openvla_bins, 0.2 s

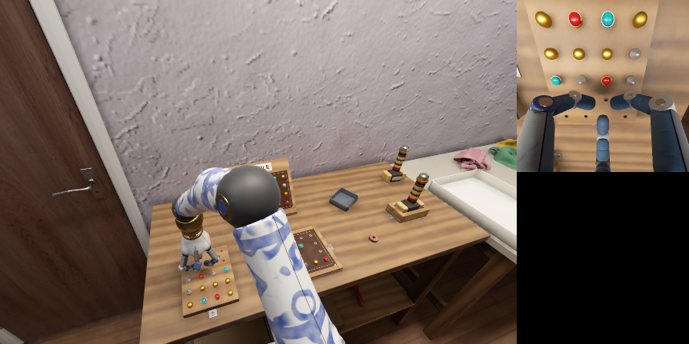R -189 300 756, 1 83 56, -98 -12 19, 25, tips 0 -20 133, 17 10 133, -18 10 132. Base. Camera 729, 0 -82 -57

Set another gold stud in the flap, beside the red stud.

102 130 127 129 129 127 44 128 128 128 128 128 128 128 128 128 128 128 128
